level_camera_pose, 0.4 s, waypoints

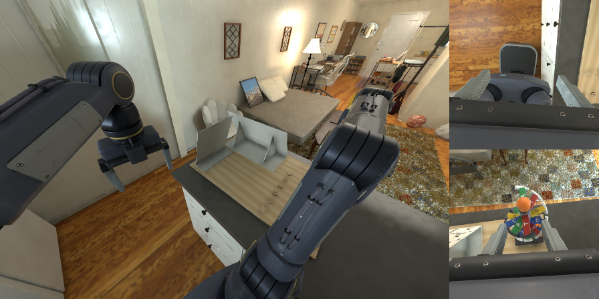R 528 331 532, 46 76 46, 71 1 -71, 56. L -203 294 265, 0 100 0, 80 0 60, 110. Base. Camera 701, 0 62 78, 100 0 0
R632583383546576546571501429056 L449574316500600500580500560110 B500500500

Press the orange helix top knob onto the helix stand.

R624575374545577545571501429056
